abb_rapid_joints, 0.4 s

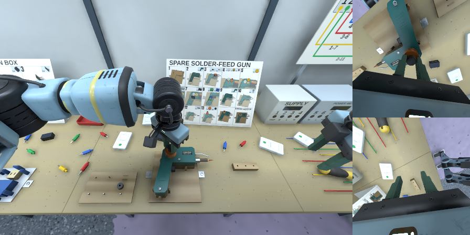R joints 142 83 -106 125 -83 94 146, 382 -395 164, 0 0 -100, -97 25 0, 50. L joints 120 17 -94 102 -89 87 42, 450 20 106, 0 1 -100, 68 73 0, 25. Torso joints 392. Base. Head 0 45. Camera 201 0 497, 71 0 -71, 0 -100 0
T_ROB_R: MoveAbsJ [141.7,82.7,-105.8,124.8,-83.1,94.5,146.3], vmax, fine, tool0;
T_ROB_R: g_MoveTo 49.7;
T_ROB_L: MoveAbsJ [120.2,17.1,-93.9,102.0,-88.6,86.7,42.0], vmax, fine, tool0;
T_ROB_L: g_MoveTo 25.1;
Set_torso [391.5];
Set_base [0.0,0.0,0.0];
Set_head [-0.1,45.0];

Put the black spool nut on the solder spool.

T_ROB_R: MoveAbsJ [141.8,82.7,-105.8,124.7,-83.1,94.5,146.2], vmax, fine, tool0;
T_ROB_L: MoveAbsJ [119.7,16.9,-93.3,102.0,-89.1,87.4,-10.8], vmax, fine, tool0;
T_ROB_L: g_MoveTo 19.2;
Set_base [-0.2,0.2,0.0];
Set_head [-0.1,44.9];
